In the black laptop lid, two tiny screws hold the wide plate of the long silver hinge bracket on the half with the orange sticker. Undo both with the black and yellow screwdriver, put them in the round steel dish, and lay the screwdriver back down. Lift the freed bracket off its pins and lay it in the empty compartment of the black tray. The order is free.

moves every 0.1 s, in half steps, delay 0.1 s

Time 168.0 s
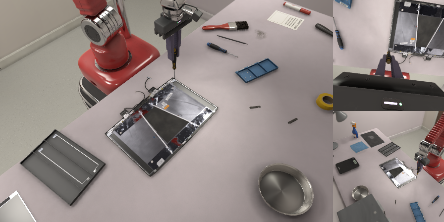C554 R499647418497600503429500429017

R500502500
hold
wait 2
R498498499
R499498497
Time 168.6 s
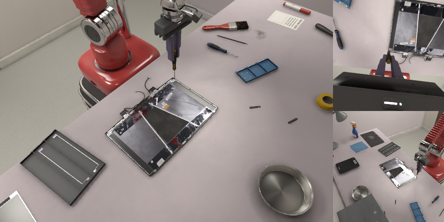C554 R499648418497600503429500429017

hold
R499498497
hold
R499496497
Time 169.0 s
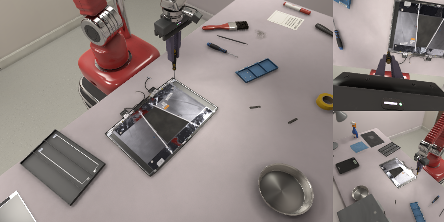C554 R499648417497600503429500430017

R499496497
hold
R499498497
hold
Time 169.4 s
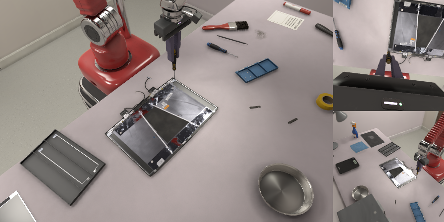C554 R499648417497600503429500429017

R499496497
hold
hold
hold
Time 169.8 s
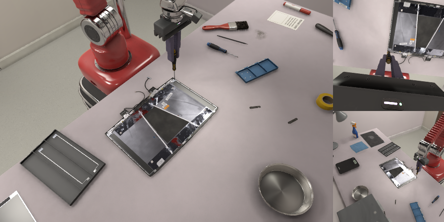C554 R499648416497600503429500430017

hold
hold
hold
R498496499
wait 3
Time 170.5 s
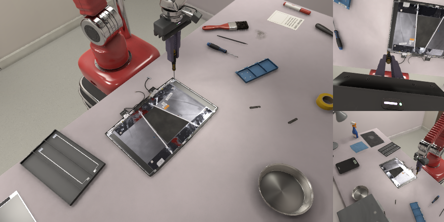C554 R499647416497600503429500429017

R501498503
hold
R501500503
hold
R500500500
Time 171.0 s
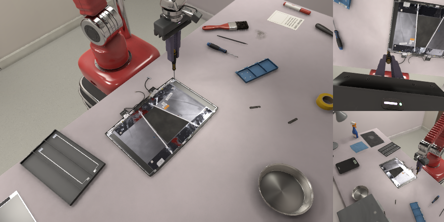C554 R499648417497600503429500430017

hold
hold
hold
R500494500
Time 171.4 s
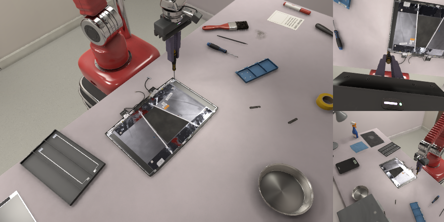C554 R499648417497600503429500429017

R499492502
R501494505
R503496506
R501498505
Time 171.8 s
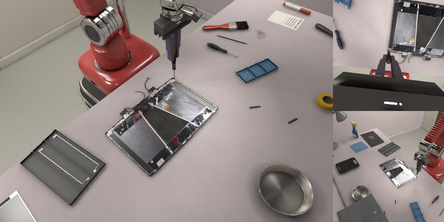C554 R499647417497600503429500429017

R501502503
R500502500
R499502497
hold
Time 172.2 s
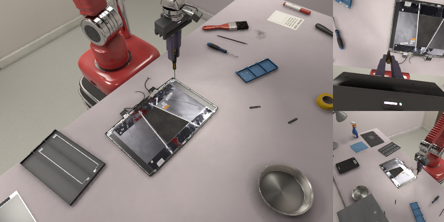C554 R500648418497600503429500429017

hold
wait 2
R498498499
hold
hold
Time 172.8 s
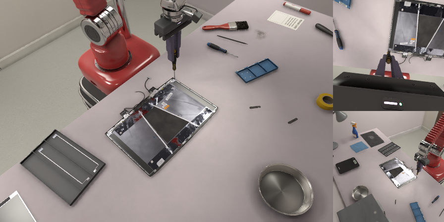C554 R499648417497600503429500430017

R501496498
R499496497
hold
hold
hold
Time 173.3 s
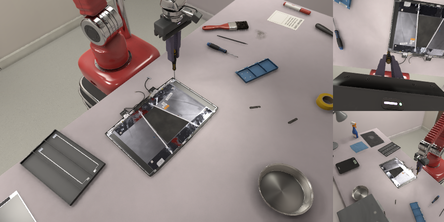C554 R499648417497600503429500430017

R498496499
hold
hold
hold
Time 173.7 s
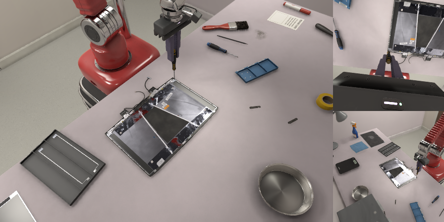C554 R499648417497600503429500430017

R502498501
R502500501
hold
R499502502
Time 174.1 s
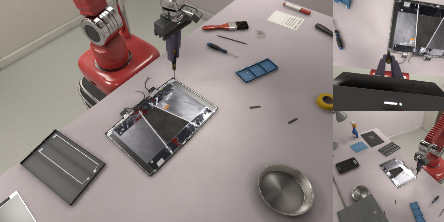C554 R499648417497600503429500429017

hold
R500500500
R498500499
hold
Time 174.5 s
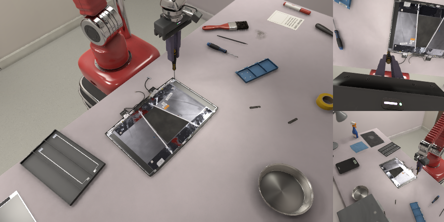C554 R499648417497600503429500429017

R498500499
R499500497
hold
hold
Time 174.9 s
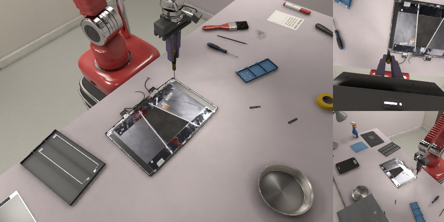C554 R499648417497600503429500429017

hold
R500494500
R499492502
R501492510492500502500
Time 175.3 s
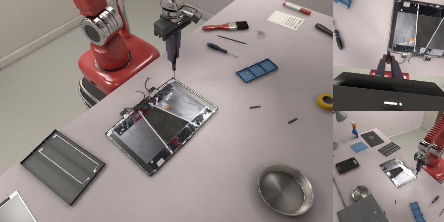C554 R499647417497600503429500430017

R503494518484500504500
R505498526476500505500
R507502532474500505500
R507504532473500507500
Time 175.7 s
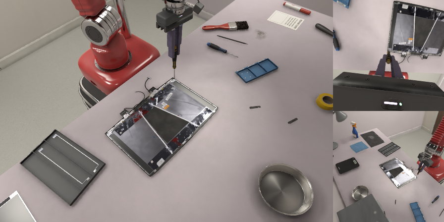C554 R500647422493599486429485431017

R507504527474500505500
R506506522479500504500
R504506516486500504500
R502502508
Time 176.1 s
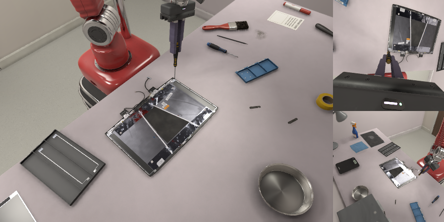C554 R502649427489595470430471434017

R501500503498500499500
R500498500
hold
hold
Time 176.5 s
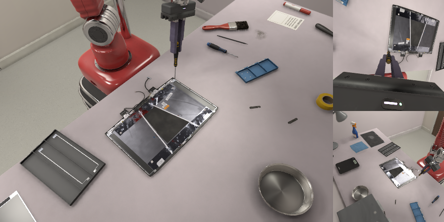C554 R502649427490595469430471435017

R500500500
hold
R498502499
hold
R498500499
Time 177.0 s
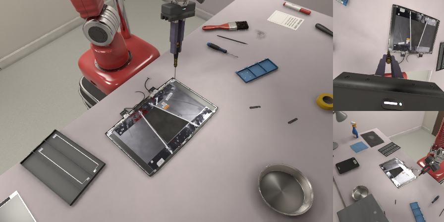C554 R501650427490595469430471435017

hold
R500500500
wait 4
R498498499
hold
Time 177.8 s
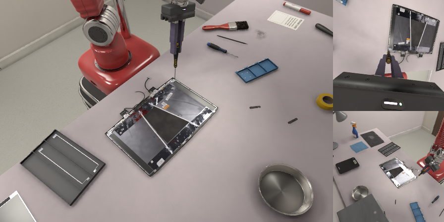C554 R501650427490595469430471435017

R498496499
hold
hold
R499496497
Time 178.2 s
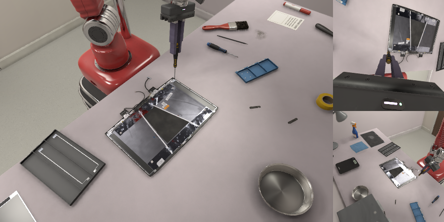C554 R501650427490595470430471435017

hold
hold
hold
hold
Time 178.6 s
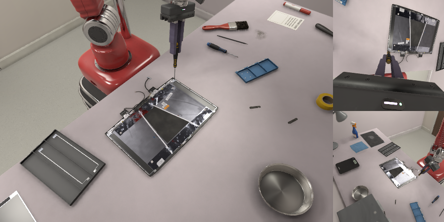C554 R501650427490595470430471435017

hold
R501498498
hold
hold
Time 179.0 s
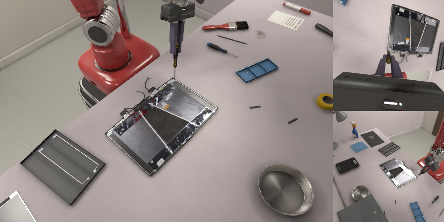C554 R501650426490595470430472434017

hold
hold
hold
hold
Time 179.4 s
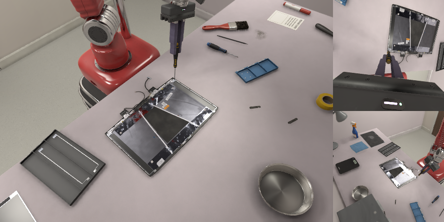C554 R501650426490595470430472434017

R500496500
hold
R500496500
R500494500
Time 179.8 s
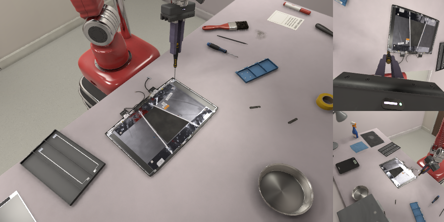C554 R501650426490595469430471435017

R499494502
R499494502
hold
R502496501
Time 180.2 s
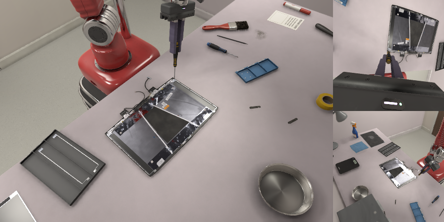C554 R501649427490595469430471435017

hold
hold
hold
R499486497502500501509
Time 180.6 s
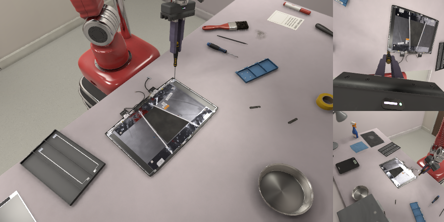C554 R501649427490595469430471435017

R500474496504502500500
R503468495506518494500
R509472493507538492500
R517480494506556490500
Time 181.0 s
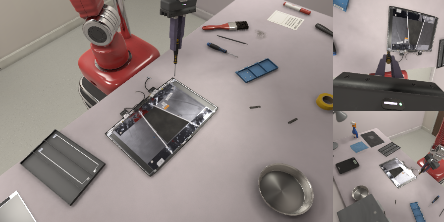C554 R502643426489596475421476444017

R524486495507570488500
R525488496506576485509
R526490495506578485500
R526488495506578485500
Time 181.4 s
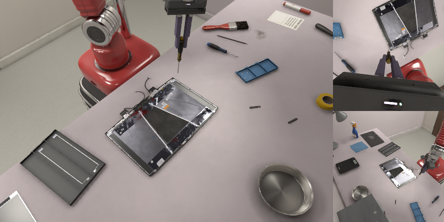C554 R508641425488598487401488494018

R529488494506578485500
R531488495506578485500
R530490497506576485500
R531490499506576482500
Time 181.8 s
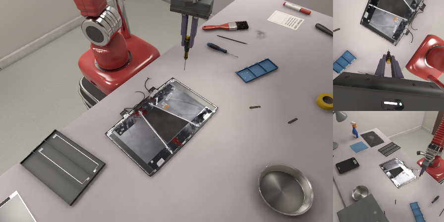C554 R514639423495600498413497550018

R533494503504578481500
R535498507503578483500
R535500511501576482500
R534504517499574481500
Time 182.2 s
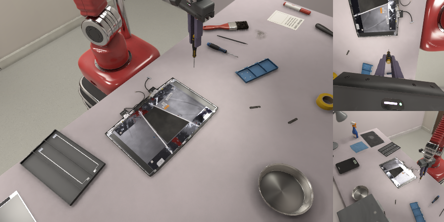C554 R522638425507600499456504589018

R535506520498570480500
R534508522497566482500
R531506523497562482500
R527508521496560484500
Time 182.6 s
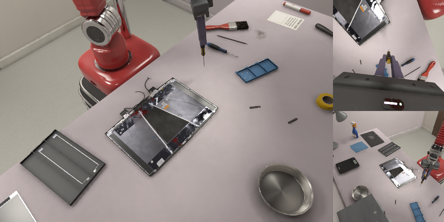C554 R530641430519597489511509599018

R527508521496556484500
R527508521497554485500
R525508521497556485500
R524508519497556485500
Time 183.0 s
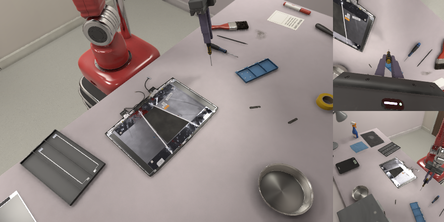C554 R535643434523595478547509588018

R524508519497554485500
R526508520497556485500
R525508521496558484500
R520512521496554486500
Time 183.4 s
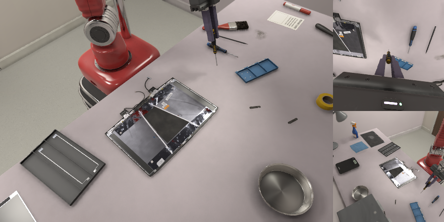C554 R540645438522592466579504561018

R513522521499542490500
R503532523503526495500
R495538525507512500500
R489542531513504505500
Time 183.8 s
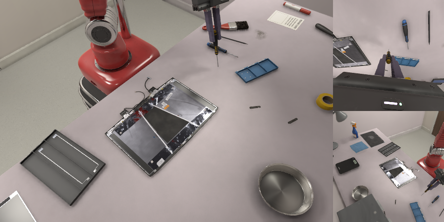C554 R541652443517591463591500542018

R482544538518500508509
R479546543523500509500
R481546540524500510500
R483550537526500511500
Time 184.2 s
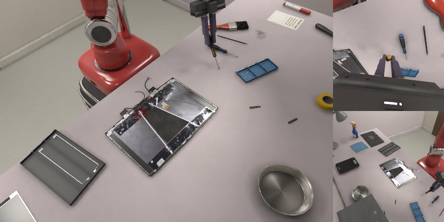C554 R538662452511596476591499542018

R485556530527500513500
R488554525525500512500
R492546518523500509500
R493534512518500506500
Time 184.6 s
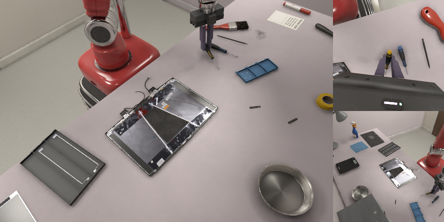C554 R535675457503600496591499542018

R496524507511500504500
R498516503507500504500
hold
R500500500
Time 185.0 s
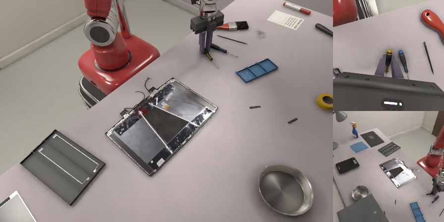C554 R535678458501600500591499542018

hold
hold
R500498500500500500512
hold
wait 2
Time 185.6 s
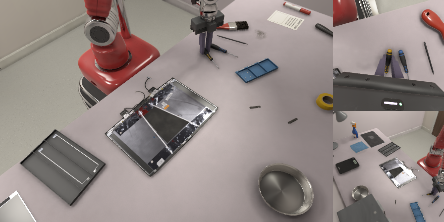C554 R535678458501600500591500542025

hold
hold
hold
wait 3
R500488500
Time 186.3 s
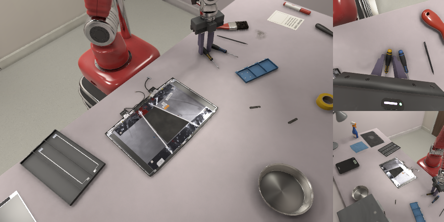C554 R535678458501600500591500542030

R498474499500500500479
R492454493501496503500
R484442484502486504500
R462458462505468507500
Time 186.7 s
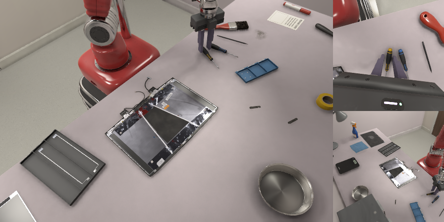C554 R533671457499600501590500544030

R441482438506450513500
R430498426510442515500
R426502424509442517500
R426504424507440516500
